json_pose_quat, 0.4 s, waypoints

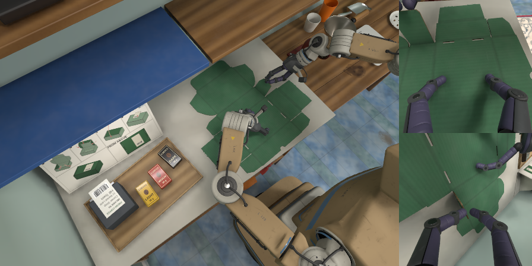R 586 -114 928, 24 56 -79, 30 73 61, 5, tips 0 -6 142, 0 16 146. L 485 13 868, 2 -63 -78, -100 -2 -1, 76, tips 0 46 146, 0 -46 147. Base. Camera 250 484 1874, 31 -22 -93, -57 -82 0
{"right": {"position": [0.586, -0.114, 0.928], "rotation": [0.065, 0.183, 0.928, 0.316], "gripper": 0.005, "thumb": [0.000, -0.006, 0.142], "index": [0.000, 0.016, 0.146]}, "left": {"position": [0.485, 0.013, 0.868], "rotation": [0.231, 0.672, -0.661, 0.240], "gripper": 0.076, "thumb": [0.000, 0.046, 0.146], "index": [0.000, -0.046, 0.147]}, "base": [0.000, 0.000, 0.000]}

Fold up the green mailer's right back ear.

{"right": {"position": [0.584, -0.065, 0.928], "rotation": [0.063, 0.185, 0.928, 0.317], "gripper": 0.014, "thumb": [0.000, -0.014, 0.145], "index": [0.000, 0.016, 0.147]}, "left": {"position": [0.483, 0.013, 0.858], "rotation": [0.230, 0.672, -0.664, 0.233], "gripper": 0.061, "thumb": [0.000, 0.044, 0.146], "index": [0.000, -0.044, 0.148]}, "base": [0.000, -0.001, 0.000]}
